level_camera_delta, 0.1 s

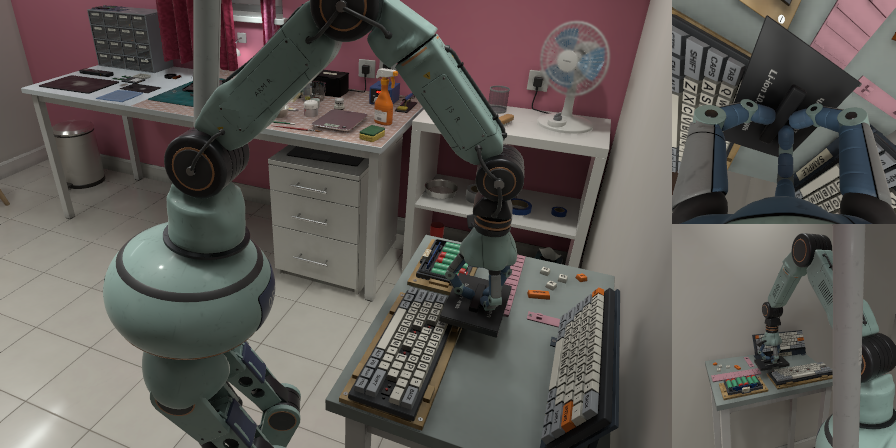R 261 615 800, 0 100 -1, 91 -1 -42, 15, tips 0 -19 132, 11 9 130, -10 9 131. Base. Camera 675, 0 50 87, 100 0 0

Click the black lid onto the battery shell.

R496497553501500500485t500507497i497495497m503495497
